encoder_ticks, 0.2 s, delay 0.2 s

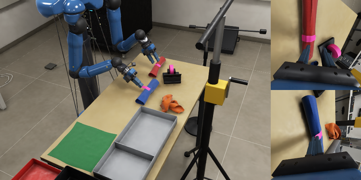R joints -18 -19 132 -15 -64 108, 467 -147 57, 78 0 -62, 62 0 78, 1. L joints -19 -5 137 -10 -101 -76, 449 130 89, 53 0 -85, 85 0 53, 40. Torso joints 655. Base. Camera 1190 -1476 1165, -40 69 -60, 89 46 -6
1846,1832,3554,1875,1317,3278,1,1834,1991,3605,1933,894,1185,40,655,0,0,2048

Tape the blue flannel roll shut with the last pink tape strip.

1844,1823,3545,1867,1343,3287,0,1834,1991,3605,1933,894,1185,40,655,0,0,2048
